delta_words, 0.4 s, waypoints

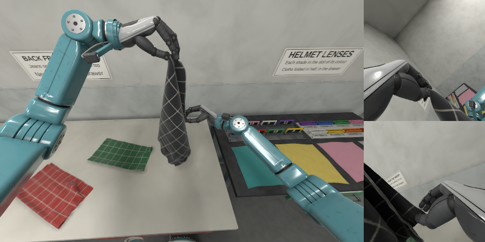R 18 373 435, -95 29 -10, -14 -14 98, 16, tips 15 32 124, 21 63 125, 4 64 125. L -22 100 372, 74 67 4, -67 74 -3, 0, tips 14 -43 124, 21 -51 125, 6 -51 126. Base. Head 0 42. Camera 1501, 0 67 74, 100 0 0

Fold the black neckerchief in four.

R left 2 near 1 open 4t500497501i500501500m500501500 L right 0t505472486i499518491m499510495 E500501
